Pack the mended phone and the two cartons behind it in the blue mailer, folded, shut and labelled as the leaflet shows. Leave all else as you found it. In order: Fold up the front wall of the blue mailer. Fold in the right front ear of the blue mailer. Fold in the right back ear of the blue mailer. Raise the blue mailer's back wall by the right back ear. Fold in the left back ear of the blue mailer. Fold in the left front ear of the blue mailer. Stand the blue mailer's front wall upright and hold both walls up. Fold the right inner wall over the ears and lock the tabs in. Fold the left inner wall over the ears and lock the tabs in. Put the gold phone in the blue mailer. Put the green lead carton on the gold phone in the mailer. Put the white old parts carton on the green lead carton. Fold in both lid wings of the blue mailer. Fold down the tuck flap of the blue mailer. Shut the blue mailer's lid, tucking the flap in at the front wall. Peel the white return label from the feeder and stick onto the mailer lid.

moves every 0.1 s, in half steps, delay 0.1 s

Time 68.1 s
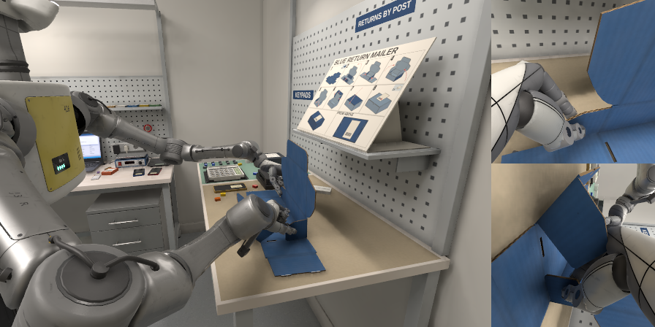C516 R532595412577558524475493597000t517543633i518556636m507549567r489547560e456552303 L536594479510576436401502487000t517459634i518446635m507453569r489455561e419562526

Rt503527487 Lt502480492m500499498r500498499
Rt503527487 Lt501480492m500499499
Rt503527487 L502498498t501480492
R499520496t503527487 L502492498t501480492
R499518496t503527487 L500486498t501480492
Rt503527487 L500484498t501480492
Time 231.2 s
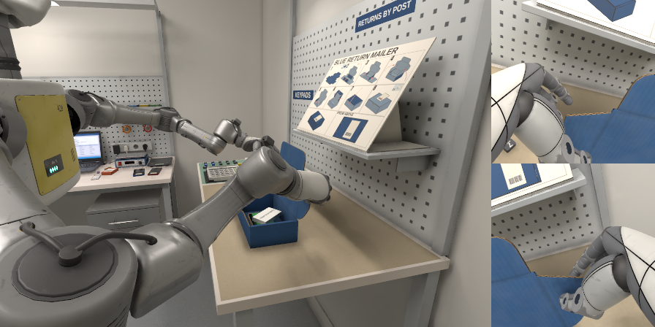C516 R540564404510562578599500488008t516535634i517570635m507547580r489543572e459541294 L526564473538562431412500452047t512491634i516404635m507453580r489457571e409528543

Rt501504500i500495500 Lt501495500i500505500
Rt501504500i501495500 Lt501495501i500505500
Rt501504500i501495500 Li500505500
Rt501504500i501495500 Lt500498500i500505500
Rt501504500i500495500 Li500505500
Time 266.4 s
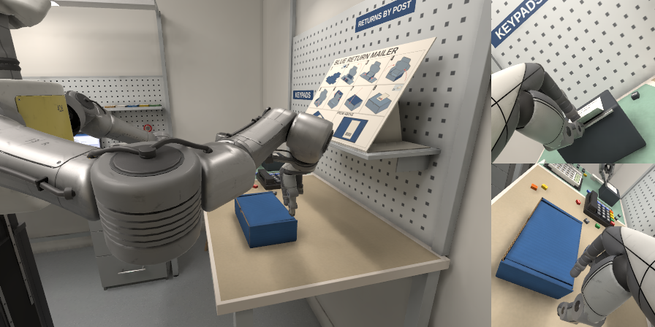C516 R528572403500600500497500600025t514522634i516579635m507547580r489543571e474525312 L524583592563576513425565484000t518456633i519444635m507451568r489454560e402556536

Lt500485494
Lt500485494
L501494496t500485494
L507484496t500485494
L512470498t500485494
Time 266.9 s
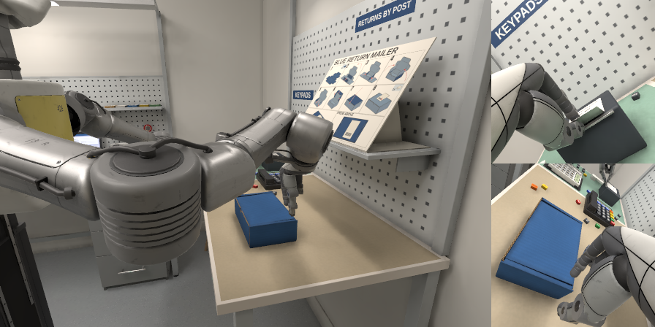C516 R528572403500600500497500600025t514522634i516579635m507547580r489543571e474525312 L525582592563577513425564485000t517457633i519445635m507451568r489454560e403555536

L518456498t501484493i503520490
L520448498t501482493i502518491
L518448498t501483493i503518491
L518448500t501483493
L519442502t501483493
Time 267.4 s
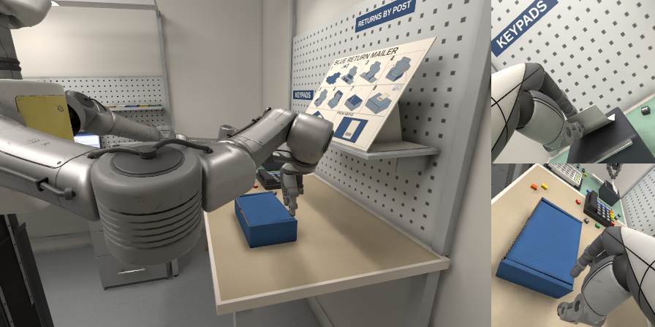C516 R528572403500600500497500600025t514522634i516579635m507547580r489543571e473525312 L530571593563577513425564485000t517457633i518446634m507451568r489454560e408547537

L523438502t501483493
L523436504t501483493
L518446500t501483493
L507470496t501483493
Lt501483493
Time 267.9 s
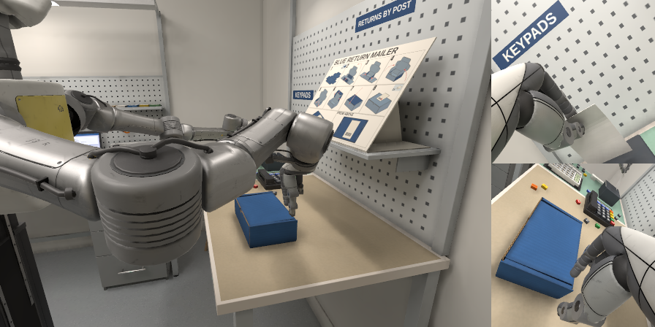C516 R528572403500600500497500600025t514522634i516579635m507547580r489543571e474525312 L536558594563577513425564485000t517457633i518446634m507451568r489454560e415538536

Lt501483493
Lt501483493
Lt501483493
Lt501483493
L495496493t501483493
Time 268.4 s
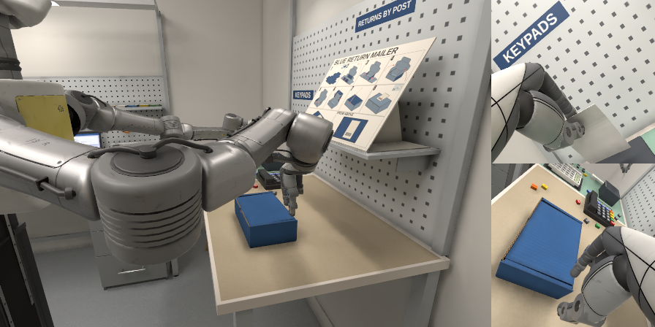C516 R528572403500600500497500600025t514522634i516579635m507547580r489543571e473525312 L536559594563577513425564485000t517457633i518446634m507451568r489454560e415538536

Lt501483493
Lt501483493
Lt501483493
Lt501483493
L496494489t501483493
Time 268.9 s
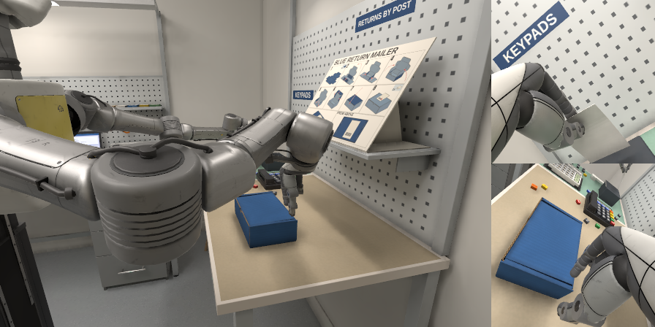C516 R528572403500600500497500600025t514522634i516579635m507547580r489543571e473525312 L536559594563577513425564485000t517457633i518446634m507451568r489454560e414538537

L488494462501500496500t501483493e466528513
L479494427502500491500t501483493
L474492401504500487500t501483493
L473490385503502485500t501483493
L474490377501502485500t501483493
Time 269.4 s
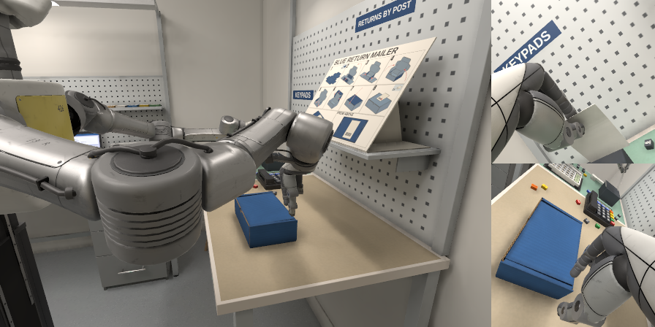C516 R528572403500600500497500600025t514522634i516579635m507547580r489543571e473525312 L531558573569571515431571486000t517457633i518446634m507451568r489454560e396543545

L475492374501502485500t501483493
L476494376501502485500t501483493
L476496376502502487500t501483493
L476498378500500492500t501483493e501484504
L478496380501500494500t501483493e510494498
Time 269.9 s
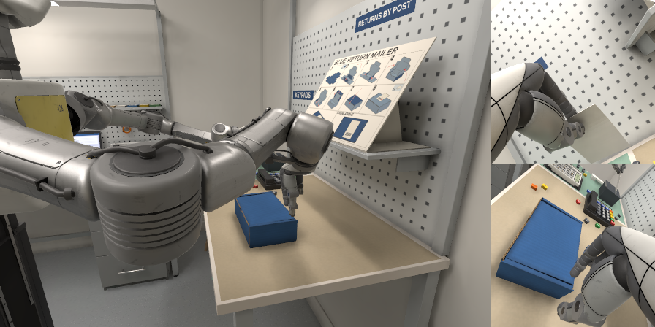C516 R528572403500600500497500600025t514522634i516579635m507547580r489543571e474525312 L526557545576563516438578487000t517457633i518446634m507451568r489454560e388531552

L481496383499500494500t501483493e521506492
L483498381499500496500t501483493e526512489
L485498381t501483493e534516485
L487496380500498498500t501483493e543520479
L487496382498498500500t501483493e548524474
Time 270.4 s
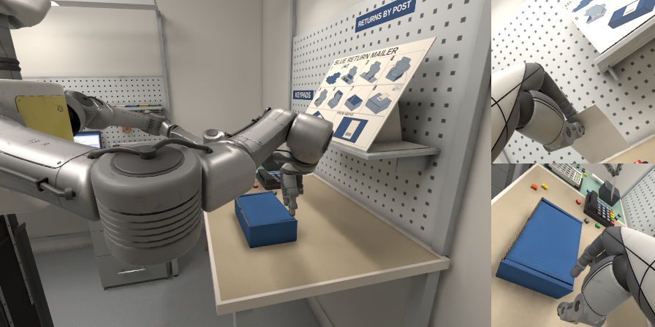C516 R528572403500600500497500600025t514522634i516579635m507547580r489543571e474525312 L522557515578561517441580486000t517457633i518446634m507451568r489454560e394533549

L489496382496498503500t501483493e553528469
L489498382497498505500t501483493e558530464
L491498382497498505500t501483493e565532457
L491498382497498505500t501483493e568532450
L491498382495498505500t501483493e570534441
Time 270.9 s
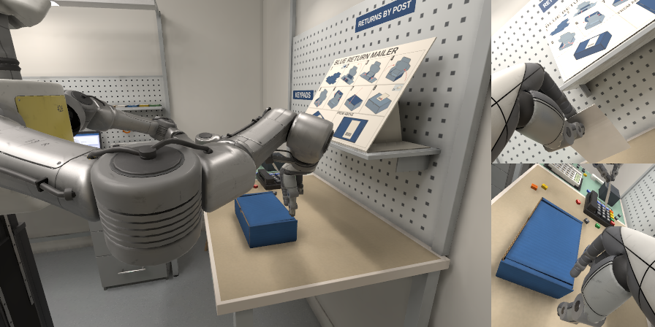C516 R528572403500600500497500600025t514522634i516579635m507547580r489543571e474525312 L519557482575564516439577482000t517457633i518446634m507451568r489454560e408540540

L489496382497498505500t501483493e571534435
L489498384497498505500t501483493e571532427
L489498384497498507500t501483493e570532419
L491496383495498507500t501483493e568528413
L489498382497498505500t501483493e565526408
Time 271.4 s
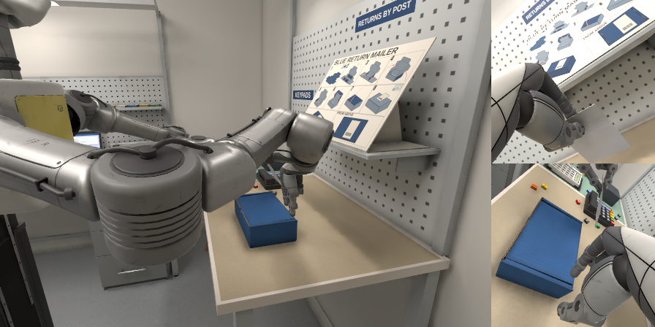C516 R528572403500600500497500600025t514522634i516579635m507547580r489543571e474525312 L517557455572568515435573478000t517457633i518446634m507451568r489454560e426549521

L490498386497496505500t501483493e561522404
L490498396497498505500t501483493e551518408
L491496414496498503500t501483493e540512423
L494498450t501483493
L497498484t501483493
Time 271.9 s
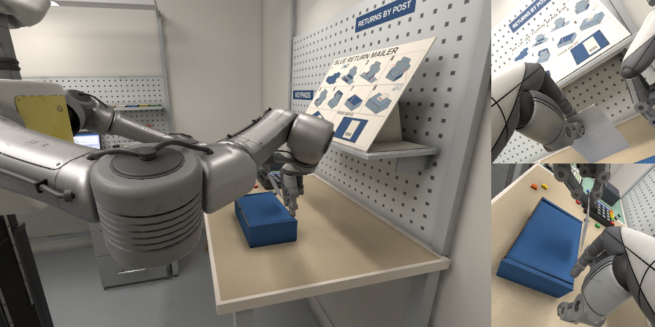C516 R528572402500600500497500600025t514522634i516579635m507547580r489543571e474525312 L515557431569570515434571475000t517457633i518446634m507451568r489454560e438553500

Lt501483493
Lt501483493
Lt501483493
Lt501483493
L498498502t501483493
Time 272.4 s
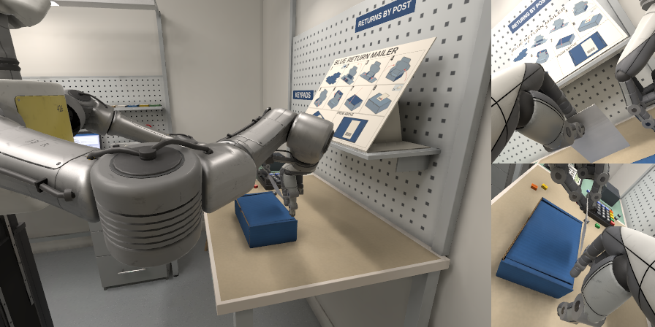C516 R528572402500600500497500600025t514522634i516579635m507547580r489543571e474525312 L515557431569570515434571475000t517457633i518446634m507451568r489454560e438553500

L499500506t501483493
Lt501482493
L497498505t501482493i503517492
Lt501482493
Lt501483493
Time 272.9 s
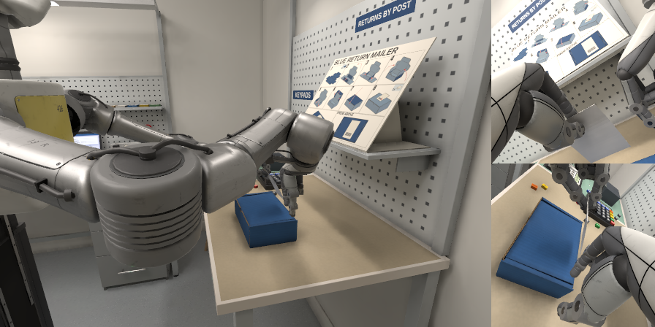C516 R528572402500600500497500600025t514522634i516579635m507547580r489543571e474525312 L515557432569570515434571475000t518456633i520446634m507451568r489454560e437553501

L498500500t501483493i502518491
L500516502500500502500t501483493
L503538504t501483493
L503544504t501483493
L500536502t501483493
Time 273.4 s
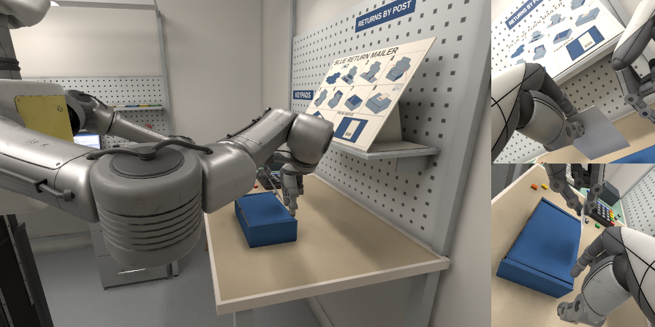C516 R528572402500600500497500600025t514522634i516579635m507547580r489543571e474525312 L516563432569571515433570475000t518456633i520446634m507451568r489454560e435556501

L492526500502500498500t501483493e494510499
R496498503 L481524498503500493500t501483493e492510502
R495502525 L473526495502500491500t501483493
R491508557 L471526496502500491500t501483493
R488512582 L471528496502500489500t501483493
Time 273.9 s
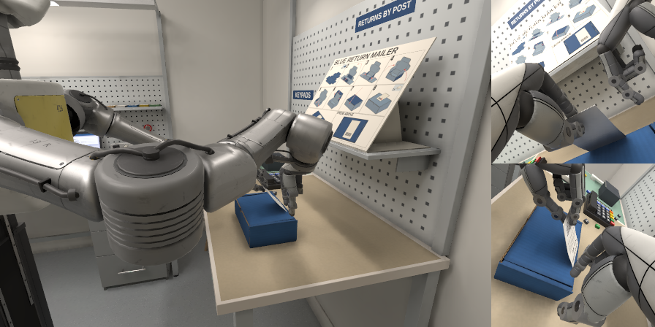C516 R527573408500600500497500600025t514522634i516579635m507547580r489543571e475526316 L512570431572567517437574477000t518457633i520446634m507451568r489454560e433560501

R489512588 L473530497502500489500t501483493
R489512588e516506570 L477532496502500489500t502483493
R488512586 L481530496502500489500t502483493
R490524571 L483530497502500489500t502483493
R492540551 L487528498502500491500t502483493e493512497
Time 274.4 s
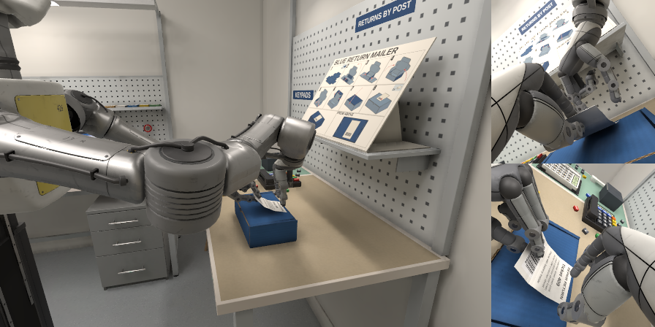C516 R525578429499600500497500600025t514522634i516579635m507547580r489543571e478528333 L507578430578559518444580478000t518456633i520446634m507451568r489454560e429566500

R493542526 L492520500501500494500t502483493e498504498
R496536509 Lt502483493
R498528500
R497528496 L498498498
R497530496t500501500
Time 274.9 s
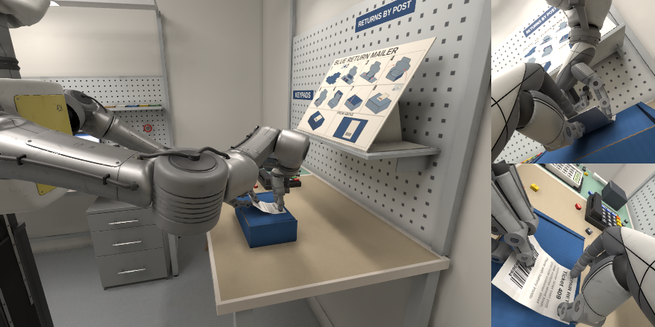C516 R525584433500600501497499600025t514521634i516578635m507547580r489543571e478532336 L506581430580557518447582478000t517457633i520446634m507451568r489454560e428567499

hold
Ri500502501
hold
Rt500502500 Lt502485495i502516493
Lt501494498i501507497
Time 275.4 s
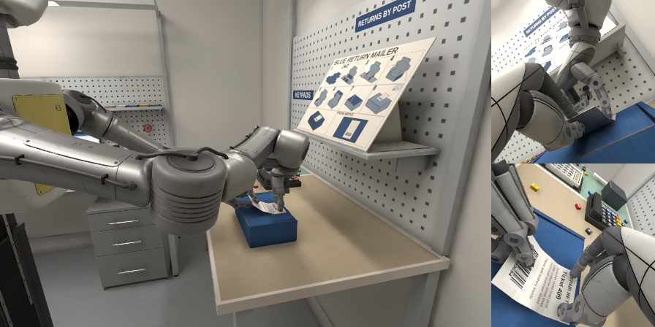C516 R525584433501600501497499600025t514521634i516578635m507547580r489543571e478533337 L506581430580557518447582478000t517457633i518446634m507451568r489454560e428567499

Ri499503501 Lt500500499i501500500
Rt500503500 Lt500500499i501499500
Ri499504501 Lt500501500i500499500
Li500499500
Lt500502500i500498500
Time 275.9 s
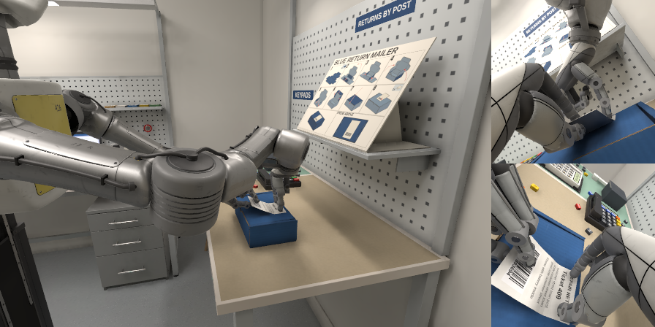C516 R525584433501600501497499600025t514521634i516578635m507547580r489543571e478533337 L506581430580557518447582478000t517459633i519444635m507451568r489454560e428567499

Ri499505501 Lt499506500i499492500m500501502r500501502
Rt500503501 Lt498509501i498490501m500502507r500501506
Lt498509501i498492501m500503506r500503507
Rt500503500 Lt499507501i499495501m500501506r500502507
Lt499505500i499498500m500500505r500501505
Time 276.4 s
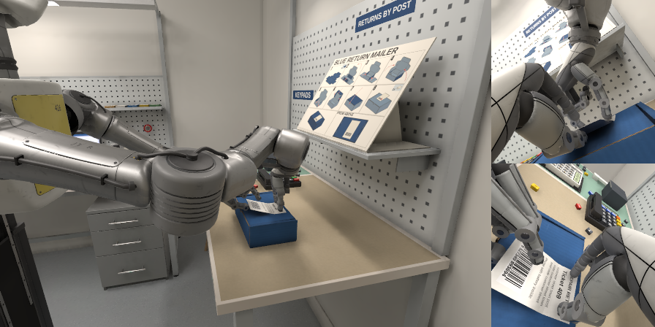C516 R525584433500600500496500600024t514522634i516578635m507547580r489543571e478532337 L506581430580557518447582479011t515471634i517433636m507454576r489457569e428567499

Ri499505501 Lm500499504
Lt500501500
Lm500499502r500500501
Lt500499500
Lt500498500
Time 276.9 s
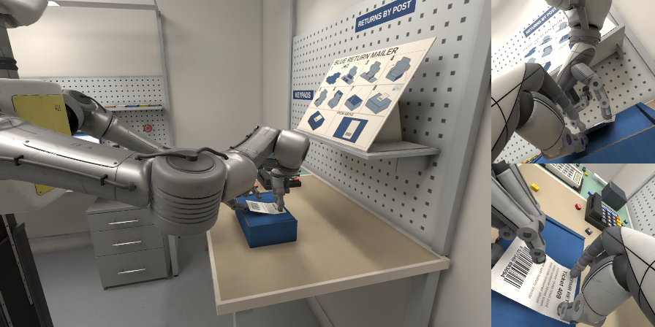C516 R525584433500600501496499600024t514522634i516579635m507547580r489543571e478533337 L506580430580557518447582479013t515472634i517433635m507453580r489457571e428567499

hold
Ri499506501 Lt501498500
L498500502
L496500501
L494500501t500499500
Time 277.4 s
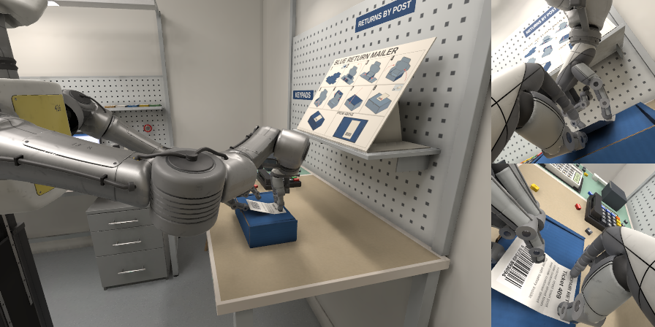C516 R525584433500600501496499600024t514522634i516579635m507547580r489543571e478533337 L506580430580557518447582479010t515469634i517433635m507453580r489457571e428567499

L494500499
L492498500
L492498500
L490498500
L489498498
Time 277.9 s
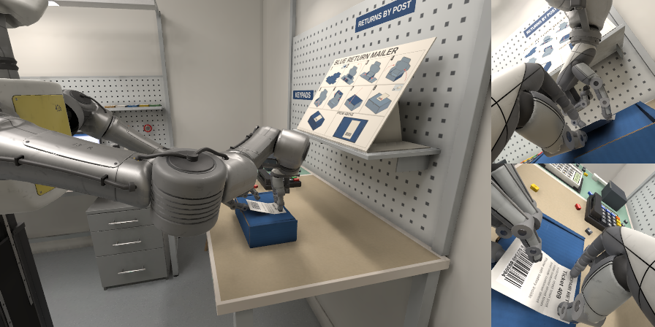C516 R525584433500600501497499600024t514522634i516579635m507547580r489543571e478533337 L505581430580557518447582479009t515468634i517433635m507453580r489457571e428568499

L489498498
Ri499507500 L494498499
L496500501t500499500
Ri499506501 L496500501
hold
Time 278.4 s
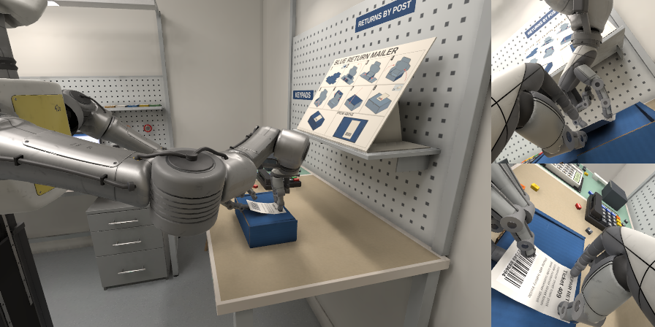C516 R525584433501600500496500600024t514523634i516580635m507547580r489543571e478533337 L503580429580557518447582478009t516468634i517433635m507453580r489457571e427568499

Rt500503500i499501501 Lt500499500
Rt500507499i500495499m500500498r500500498
Rt500506499m500500496r500500497
Rt500505500i500497500r500500497
Rt501507499i501496500m500500497r500500497
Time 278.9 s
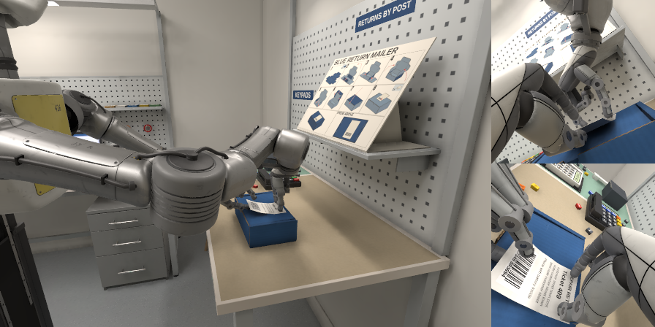C516 R525584433500600500496500600025t514522634i516578635m507547577r489544569e478533337 L502580429580557518447582478008t516467634i517433635m507453580r489457571e427568499

Rt501510499i501493500m500500497r500500497 L502502500
Rt501509499i501494500m500500497r500500497
Rt501508499i501495500m500500497r500501497 L502502500
Rt500506499i500497499m500500497
Rt500505500i500498500r500501499
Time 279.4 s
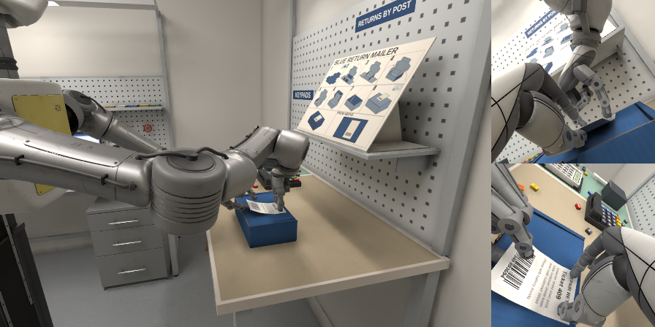C516 R525584433501600501497499600024t514522634i516578635m507547572r489544564e478533337 L503581429580557518447582478008t516467634i517433635m507453580r489457571e427568499

Rt500504500m500500501r500501500
R497526496t501508499i501495500r500500501 L496500501
R497524496t501508499i501494500m500501500r500500499 L483498497
R497520496t500507499i500495500m500501498 L466498494
Rt500504500i500497500 L449498490
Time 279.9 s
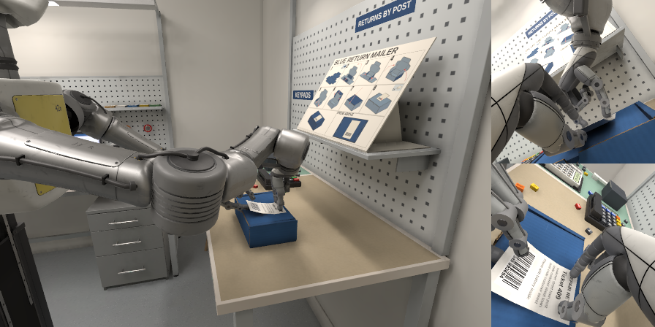C516 R525584433500600501497499600020t515526633i517577635m507548571r489545563e478533337 L499580428580557518446582478008t516467634i517433635m507453580r489457571e426570499

Rt500501500i500498500m500499500r500500501 L442502487501502504500e468538494
Rt499500500i500499500m500499502r500500502 L451516487502504510500
Rt499499500i500499500m500499503r500500503 L466534491502506518500
Ri500500501m500500504r500499503 L480546494503506524500
Rt499498501r500499503 L493550497501508526500
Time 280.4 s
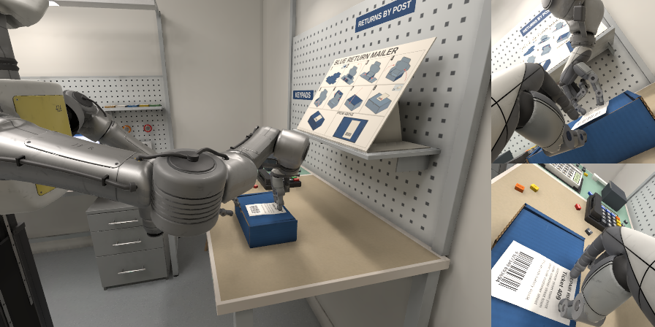C516 R525584433500600501496499600020t515526633i516577635m507547574r489545566e478533337 L488586426574566516437575482008t516467634i517433635m507453580r489457571e419577499

Rm500500503 L502546498502508522500e496498509
Ri500501500r500500502 L508534500501504516500e502494508
Rm500500502 L517522503e505494505
Rt499497500i500501500 L517512505
Rm500500501r500500501 L511506502500502502500
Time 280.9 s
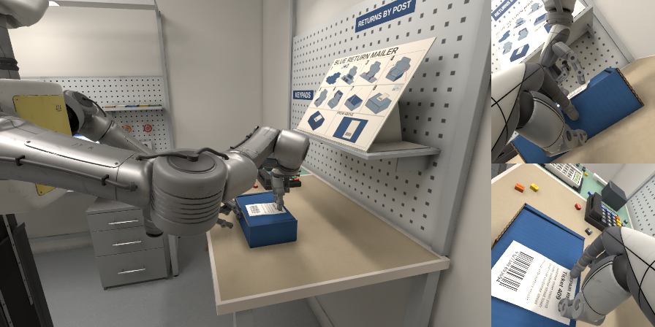C516 R525584433500600501497499600020t515526633i516577635m507547577r489544569e478533337 L491595426566574514428567485008t516467634i517434635m507453580r489457571e419576500

hold
Rm500500501 L500500502500500500500i499498501
hold
Li499497501
R493518493
R484512491 Li499496500
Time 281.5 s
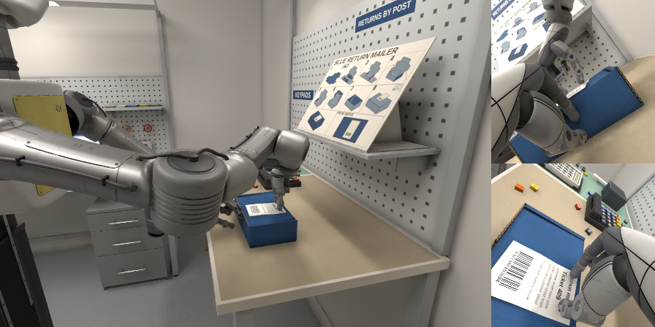C516 R525584433500600501497499600020t515526633i516578635m507547578r489544570e478533336 L491595426566574514427567485007t516467634i517434636m507453580r489457571e419576501

R473510489
R463510489r500500501 Li499495500
R459510488498500500500 L500500500
R455510489e495504474 Li499494501
R455510489
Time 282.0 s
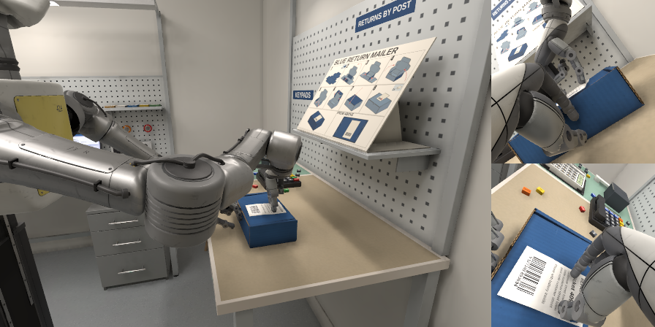C516 R518584431501600501497499600022t514524634i516578635m507547578r489544570e477534330 L491595426566574514427567485007t516467634i517434634m507452580r489457571e419576501

R457510490 Li499494502
R457510490 Li499493502
R457510490
R457510488
R457510488 Li499493501
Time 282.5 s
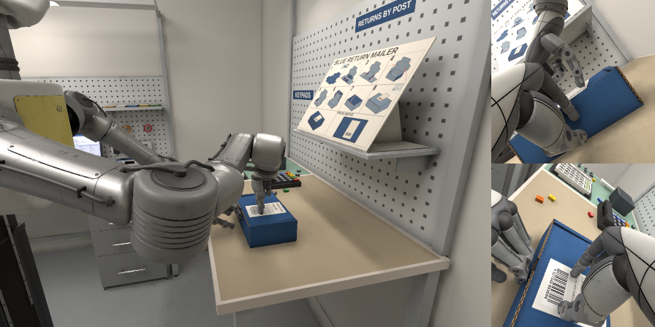C516 R508585429501600501497499600023t514524634i516578635m507547578r489544570e475535323 L491595426566574514427567485008t516467634i517434635m507452580r489457571e419576501

R462510491
R475508495 Li498492502
R489508496
hold
hold
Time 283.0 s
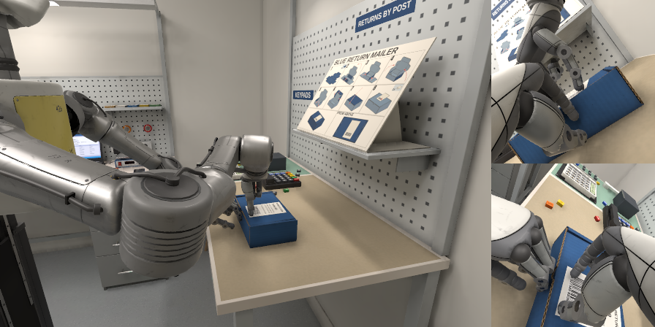C516 R503585428501600501497499600023t514524634i516578635m507547578r489544570e474536321 L491595426566574514427567485008t516467634i516433636m507452580r489457571e419576501

R497486496i501500500 L479490498t500501500i499490501
R498466490t499497500i500503500m500500501 L456476496t499505500i498486500
R500454467t499494500i500506500 L438456508t499508500i500488499e489500514
R497456442t499493500i500506500m499500502r500499501 L431440524t498510500i500494499e485496527
R499466421 L429432534i501499500e462514526
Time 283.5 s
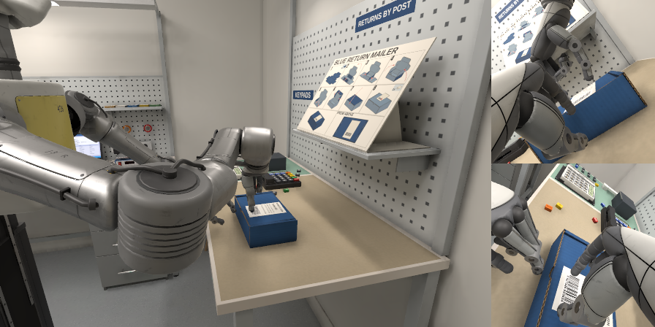C516 R503577422501600500497500600031t513518634i516584635m507547580r489544571e473531315 L480587428566574513427567485023t514474634i516418636m507452580r489457571e417577503

R499474413 L432432536e438540516
R502478408 L438436537e429548504
R502478408 L447444533i500501500e438542498
R503478410 L467464521e462526495
R501480412 L485486507
